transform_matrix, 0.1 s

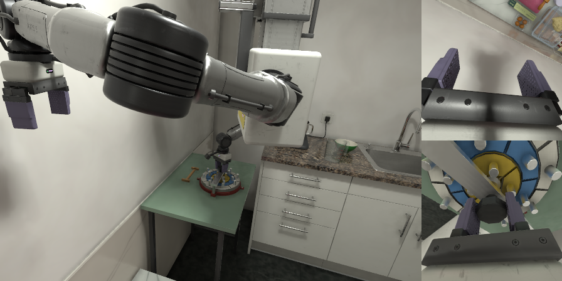R 123 -420 925, 0 0 -100, 69 -72 0, 42. L 525 358 1427, 0 0 -100, 0 100 0, 94. Base. Camera 183 814 1572, 1 -93 -36, -100 -3 6
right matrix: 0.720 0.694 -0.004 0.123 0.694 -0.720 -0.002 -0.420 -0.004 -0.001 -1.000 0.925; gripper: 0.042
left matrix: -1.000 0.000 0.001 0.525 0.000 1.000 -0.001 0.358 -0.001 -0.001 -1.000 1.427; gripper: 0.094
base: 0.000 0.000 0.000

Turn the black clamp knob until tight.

right matrix: 0.829 0.559 -0.004 0.123 0.559 -0.829 -0.001 -0.419 -0.004 -0.001 -1.000 0.926; gripper: 0.032
left matrix: -1.000 0.000 0.000 0.525 0.000 1.000 -0.001 0.358 0.000 -0.001 -1.000 1.427
